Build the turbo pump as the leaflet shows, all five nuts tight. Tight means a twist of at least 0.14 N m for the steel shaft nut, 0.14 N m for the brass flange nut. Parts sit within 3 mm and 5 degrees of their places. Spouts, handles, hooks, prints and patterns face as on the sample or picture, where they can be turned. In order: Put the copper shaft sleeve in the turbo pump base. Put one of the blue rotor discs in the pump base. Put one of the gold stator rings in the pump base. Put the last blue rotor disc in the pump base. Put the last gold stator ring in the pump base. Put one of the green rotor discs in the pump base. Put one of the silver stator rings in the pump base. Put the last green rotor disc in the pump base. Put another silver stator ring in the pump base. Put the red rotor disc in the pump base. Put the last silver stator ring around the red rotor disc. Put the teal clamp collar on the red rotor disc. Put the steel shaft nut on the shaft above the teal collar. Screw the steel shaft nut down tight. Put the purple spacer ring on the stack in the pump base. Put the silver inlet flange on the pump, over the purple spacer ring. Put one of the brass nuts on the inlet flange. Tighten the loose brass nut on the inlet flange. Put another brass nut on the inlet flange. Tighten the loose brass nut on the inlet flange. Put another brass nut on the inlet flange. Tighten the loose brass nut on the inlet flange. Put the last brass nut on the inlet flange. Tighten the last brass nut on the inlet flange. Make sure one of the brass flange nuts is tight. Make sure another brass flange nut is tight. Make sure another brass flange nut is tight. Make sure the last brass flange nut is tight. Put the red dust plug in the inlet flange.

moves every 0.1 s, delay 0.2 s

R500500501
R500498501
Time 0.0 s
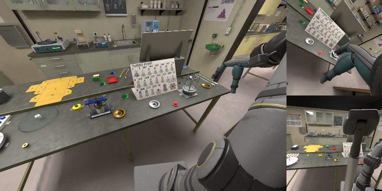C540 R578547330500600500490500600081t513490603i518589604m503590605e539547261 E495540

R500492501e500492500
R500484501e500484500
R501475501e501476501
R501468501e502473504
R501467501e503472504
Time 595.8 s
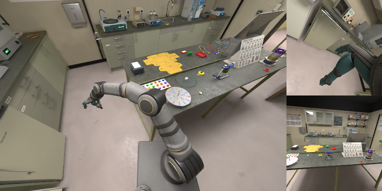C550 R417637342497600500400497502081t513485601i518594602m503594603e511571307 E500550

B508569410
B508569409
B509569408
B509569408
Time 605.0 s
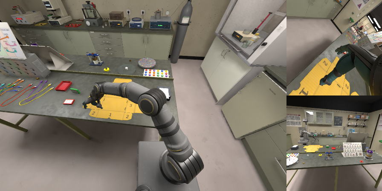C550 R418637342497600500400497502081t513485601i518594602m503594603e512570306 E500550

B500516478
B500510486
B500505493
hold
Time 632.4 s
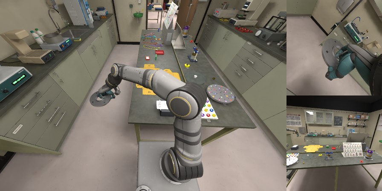C550 R449611342500600499400500500021t513515591i514561592m505538552e530552294 E500550

B500426500
B500424500
B500423499
B500421500
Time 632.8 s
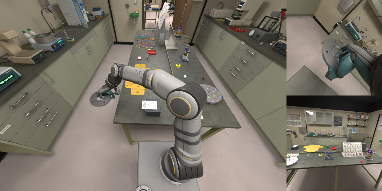C550 R448611342500600499400500500021t513515591i514561592m505538552e529552294 E500550

B500421500
B500420500
B500422499
B500423499
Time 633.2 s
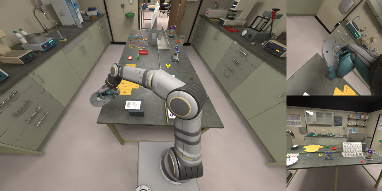C550 R448611342500600499400500500021t513515591i514561592m505538552e529552294 E500550

B500425500
B500427500
B500430500
B500434500
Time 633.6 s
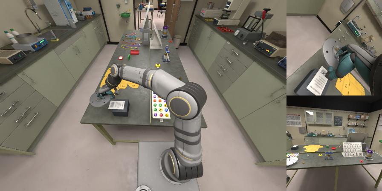C550 R448611342500600499400500500021t513515591i514561592m505538552e529552294 E500550

B500439500
B500444500
B500449499
B500454500
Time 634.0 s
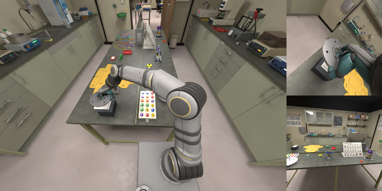C550 R448611342500600499400500500021t513515591i514561592m505538552e529552294 E500550

B500460500
B500466500
B500473499
B500480500
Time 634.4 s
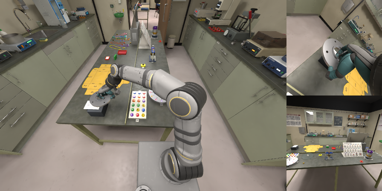C550 R448611342500600499400500500021t513515591i514561592m505538552e531552294 E500550

B500487500
B500493500
B500496502
B500494508
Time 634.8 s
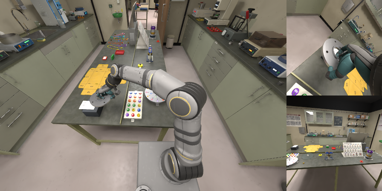C550 R448611342500600499400500500021t513515591i514561592m505538552e532552294 E500550

B500489516
B500483523
B500477530
B501472536
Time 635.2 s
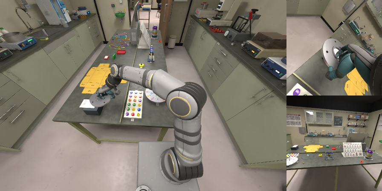C550 R449611342500600499400500500021t513515591i514561592m505538552e533552294 E500550

B502467543
B502462550
B502457556
B502452562
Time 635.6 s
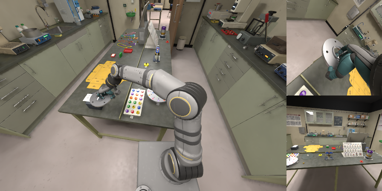C550 R449611342500600499400500500021t513515591i514561592m505538552e532552294 E500550

B503449567
B504445572
B504442576
B504439580
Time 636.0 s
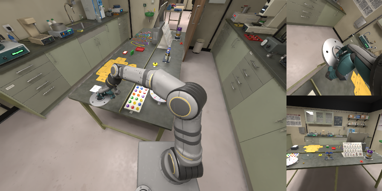C550 R448611342500600499400500500021t513515591i514561592m505538552e531552294 E500550

B505436583
B505434586
B505432589
B506432590
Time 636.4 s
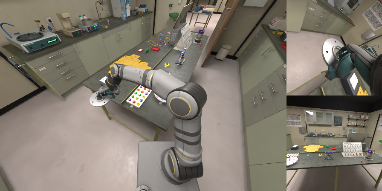C550 R448611342501600499400501500021t513515591i514561592m505538552e531552295 E500550

Rt501524493i505477484 B506430591
B506430592
B506430592
B506431591
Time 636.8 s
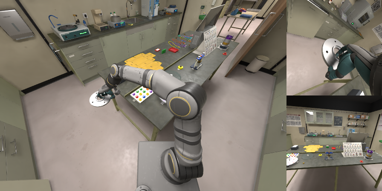C550 R448611342501600499400501500022t513515591i514561592m505538552e531552295 E500550

B506432590
B505433588
B505435586
B504437582
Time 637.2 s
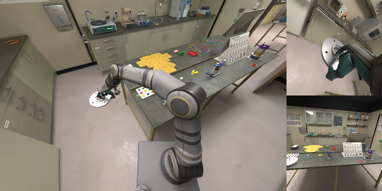C550 R448611342500600499400500500022t512515592i515561592m505538552e531552295 E500550

B505440579
Rt504524492 B504442575
B504446571
B503450565
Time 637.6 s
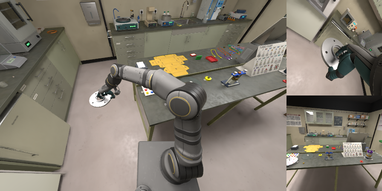C550 R448611342500600499400500500022t512515592i515561592m505538552e531552295 E500550

B502455560
B502459554
B502463548
B501468541
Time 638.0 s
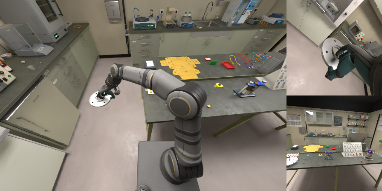C550 R448611342500600499400500500022t514515592i515561592m505538552e531552294 E500550

B501473535
B500479528
B500484521
B500490513
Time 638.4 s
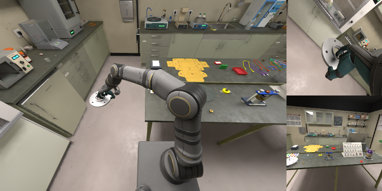C550 R448611342500600499400500500022t514515592i515561592m505538552e532552294 E500550

hold
hold
hold
hold
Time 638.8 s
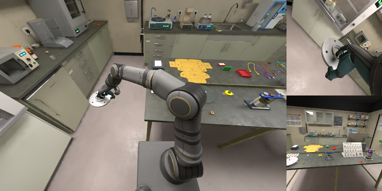C550 R448611342500600499400500500022t514515592i515561592m505538552e532552294 E500550

hold
hold
B500498500
B500494500
B500488500
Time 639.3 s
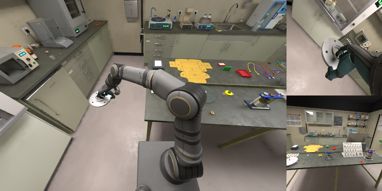C550 R448611342500600499400500500022t514515592i515561592m505538552e533552294 E500550

B500483499
B500477499
B501472499
B501467499
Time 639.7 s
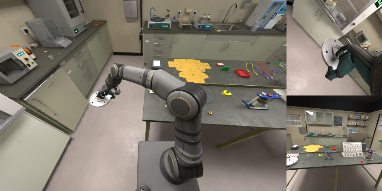C550 R449611342500600499400500500022t514515592i515561592m505538552e532552294 E500550

B501463499
B500458499
Rt503525491i503478485 B501453499
B501449499
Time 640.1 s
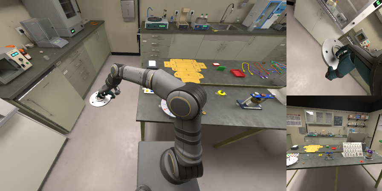C550 R449611342500600499400500500022t514515592i515561592m505538552e531552294 E500550

B501445498
B500441498
B501438498
B501435498
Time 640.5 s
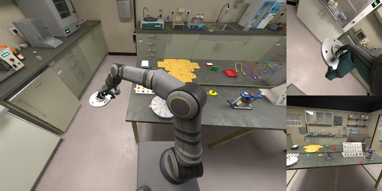C550 R449611342500600499400500500021t514515592i517561592m505538552e530552294 E500550

B501431498
B501428498
Rt504525491 B501426498
B501424498
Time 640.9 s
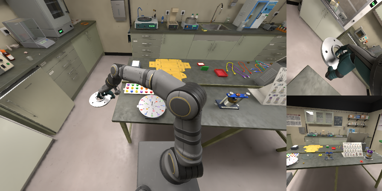C550 R449611342500600499400500500021t514515592i517561592m505538552e529552294 E500550

B501422498
B501421497
B501420497
B501419498
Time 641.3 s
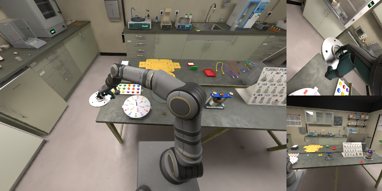C550 R448611342500600499400500500022t515515592i517561592m505538552e529552294 E500550

B501419498
B501419498
B501419497
B501420497
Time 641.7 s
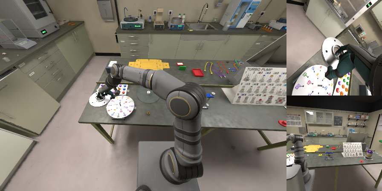C550 R448611342500600499400500500022t515515592i517561592m505538552e528552294 E500550

B501421497
B501422498
B501424498
B501426498
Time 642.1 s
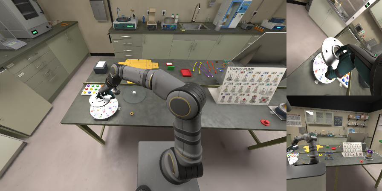C550 R448611342500600499400500500022t515515592i517561592m505538552e529552294 E500550

B501429498
B501431498
B501434498
B501437498
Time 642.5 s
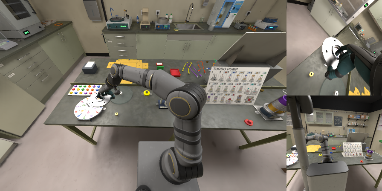C550 R448611342500600499400500500022t515515592i517561592m505538552e529552294 E500550

B501441498
B501445498
Rt504525491i502478486 B501450499
B501454499
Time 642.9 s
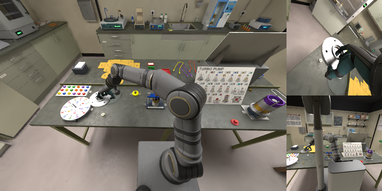C550 R448611342500600499400500500022t515515592i517561592m505538552e530552294 E500550

B500458499
B500462499
B500467499
B501473499
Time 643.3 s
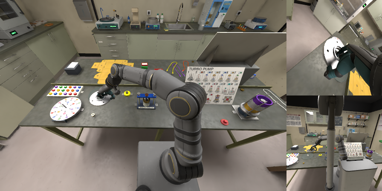C550 R448611342500600499400500500022t517515592i514560591m505538552e531552294 E500550

B501478499
B500483500
B500488500
Rt501525491i505478487 B500494500
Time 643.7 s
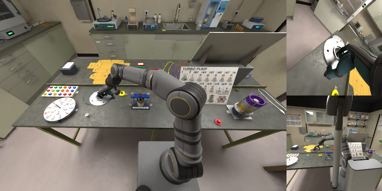C550 R448611342500600499400500500022t517515592i514560591m505538552e532552294 E500550

B500497499
B500496500
B500491500
B500485500
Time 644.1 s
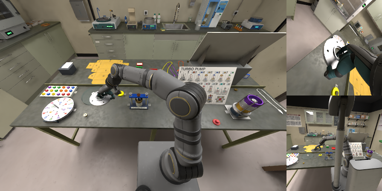C550 R448611342500600499400500500022t517515592i514560591m505538552e533552294 E500550

Rt500525491 B500479499
B501474499
B501470500
B501465500
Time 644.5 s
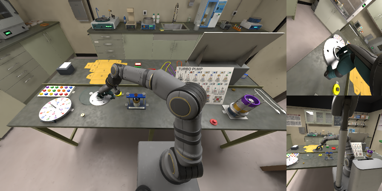C550 R449611342500600499400500500022t517515592i514561591m505538552e532552294 E500550

B500460499
B500455499
B501451499
B501447499
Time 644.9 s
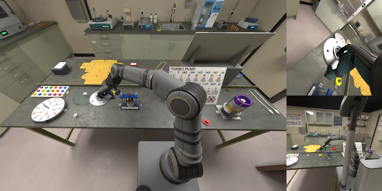C550 R449611342500600499400500500022t517515592i514561591m505538552e531552294 E500550

B501443499
Rt500525491 B501440499
B501436499
B501433499
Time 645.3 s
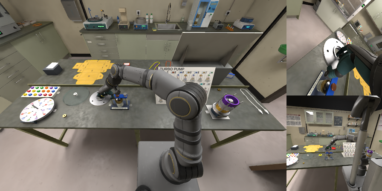C550 R449611342500600499400500500022t516515592i514561591m505538552e530552294 E500550

B501430499
B501427499
B501425499
Rt499525491 B501423498
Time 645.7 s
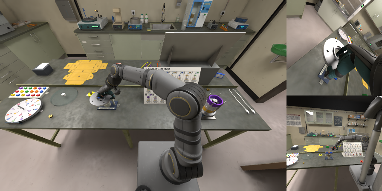C550 R448611342500600499400500500022t516515592i514561591m505538552e529552294 E500550

B501422498
B501420499
B501419499
B501419499
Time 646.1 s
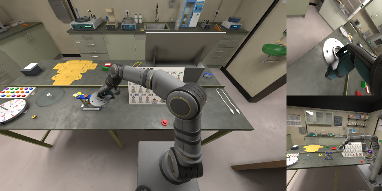C550 R448611342500600499400500500022t514515592i514561591m505538552e529552294 E500550

B501419498
B501419498
B501419498
B501420499
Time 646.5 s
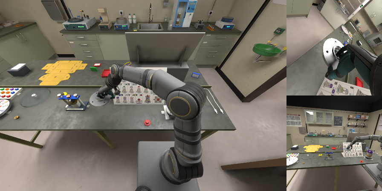C550 R448611342500600499400500500022t514515592i514561592m505538552e529552294 E500550

B502421499
B502422499
B501424499
B501427499
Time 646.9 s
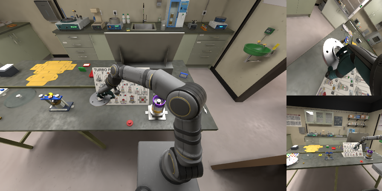C550 R448611342500600499400500500022t514515592i514561592m505538552e529552294 E500550

B501430499
B501432498
B501435498
B501438499
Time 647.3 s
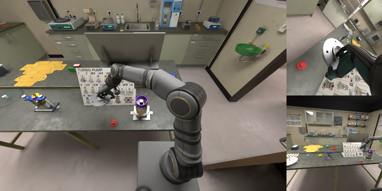C550 R448611342500600499400500500022t514515592i514561592m505538552e529552294 E500550

B501442500
B500446499
B500450499
B501454499
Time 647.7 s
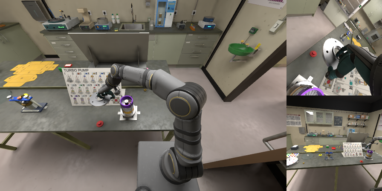C550 R448611342500600499400500500022t514515592i514561592m505538552e530552294 E500550

B501458499
B501463499
B500468500
B500474500
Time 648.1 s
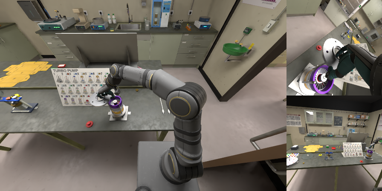C550 R448611342500600499400500500022t514515592i514561592m505538552e530552294 E500550

B500479500
B501484499
B500489500
B500494500
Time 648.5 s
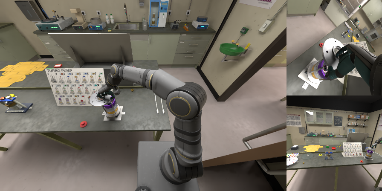C550 R448611342500600499400500500022t514515592i514561592m505538552e532552294 E500550

hold
hold
hold
hold
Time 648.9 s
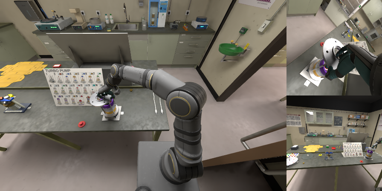C550 R448611342500600499400500500022t514515592i514561592m505538552e533552294 E500550

R501499500500501500500
R500499500500508500500
R498499499500517501500
R496499499500528501500
R494499498500537501500
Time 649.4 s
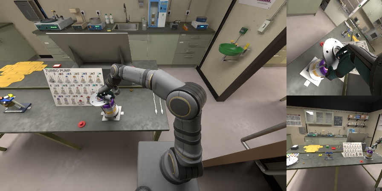C550 R448612342501600499400501502022t514515592i514561592m505538552e533552294 E500550

R493500498500542500500
R493499497501545500500
R492499498501545500500
R492499498501546501500
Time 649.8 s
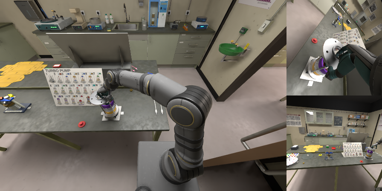C550 R446612341500600499407501538022t514515592i514561592m505538552e531549286 E500550

R492500498501546501500
R492501499502546501500
R492503499502545500500
R493507499502543500500
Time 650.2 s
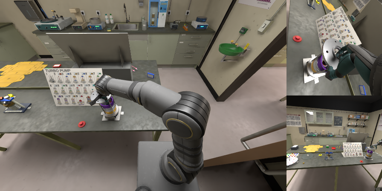C550 R444612340500600499438501579022t513515592i514561592m505538552e526548280 E500550

R495512499501535500500
R497515499501525500500
R499512500501514500500
R500507500
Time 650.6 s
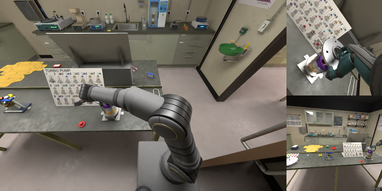C550 R441615340500600500482500598022t513515592i514561592m505538552e518551281 E500550

hold
hold
hold
hold
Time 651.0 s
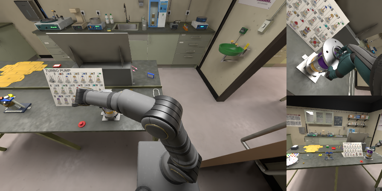C550 R440618339500600501495499600022t513515592i514561592m505538552e514553281 E500550

hold
hold
hold
R502498500
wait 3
R501504501500501500500
R501509502500502500500
R501513502
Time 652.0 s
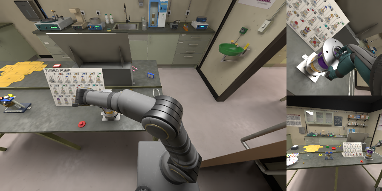C550 R440618339500600501494499600022t513515592i514561592m505538552e515553281 E500550

R501512501500502500500
R501508500
hold
R501501500
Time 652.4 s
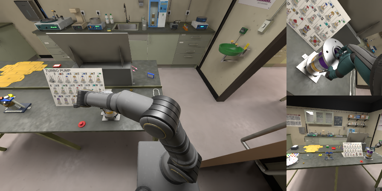C550 R440621340500600501496499600022t513515592i514561592m505538552e513553282 E500550

hold
hold
R501505500500499500500
R501510500
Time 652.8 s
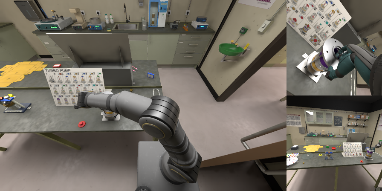C550 R440623340500600501497500600022t513515592i514561592m505538552e513554282 E500550

R501513500
R501511501
hold
hold
